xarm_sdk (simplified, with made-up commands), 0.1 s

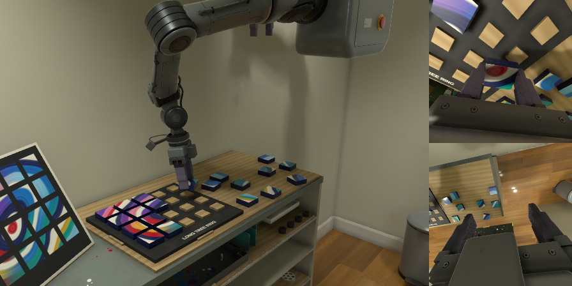R 407 -157 508, 0 0 -100, 0 -100 0, 94. L 276 395 84, -15 -8 -98, 49 -87 0, 49. Base. Camera -545 1195 577, 63 -71 -31, -75 -66 1
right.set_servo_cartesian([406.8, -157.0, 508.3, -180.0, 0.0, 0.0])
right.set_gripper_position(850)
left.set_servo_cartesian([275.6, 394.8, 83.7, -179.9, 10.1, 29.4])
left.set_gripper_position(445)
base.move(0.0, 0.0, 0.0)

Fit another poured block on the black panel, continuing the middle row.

right.set_servo_cartesian([406.8, -157.0, 508.3, -180.1, 0.0, 0.0])
left.set_servo_cartesian([256.2, 450.4, 79.5, -179.9, 10.1, 13.9])
left.set_gripper_position(363)
base.move(0.0, 0.1, 0.0)
